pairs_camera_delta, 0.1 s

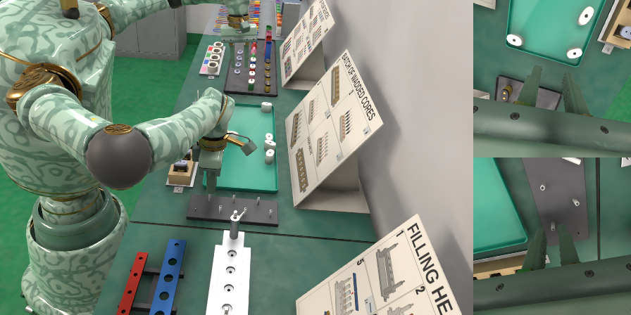R -60 66 926, -6 80 60, -6 59 -80, 18. L 10 -305 1249, 3 86 51, -100 2 2, 30. Base. Camera 678, 5 -80 -60

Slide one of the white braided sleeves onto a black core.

R: position x=-1 y=+14 z=+10 | L: position x=+0 y=+0 z=+0
